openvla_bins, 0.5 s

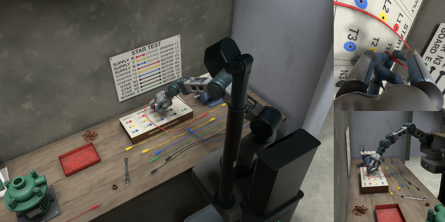R -63 -24 1757, -43 39 81, -11 -92 38, 0, tips 0 -15 157, 24 0 160, 0 -23 99, 1 0 146. Base. Camera 2006, -7 -74 -67

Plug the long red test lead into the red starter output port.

128 130 129 128 135 134 0 128 128 128 128 128 128 128 128 128 128 128 128 128 128 128
